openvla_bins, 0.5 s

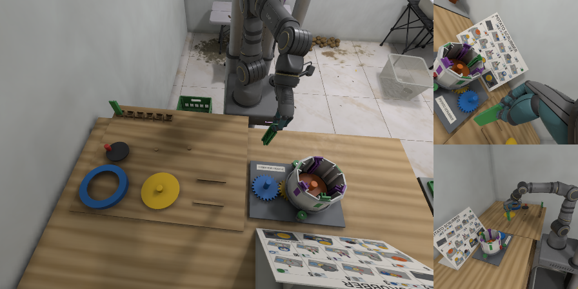R 171 -58 626, -18 52 83, 4 85 -52, 0, tips 12 33 104, 19 46 106, 6 46 106. Base. Camera 1621, 0 -53 -85

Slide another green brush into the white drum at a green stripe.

166 143 114 127 88 67 0 128 128 128 128 128 128 128 128 128 128 128 128
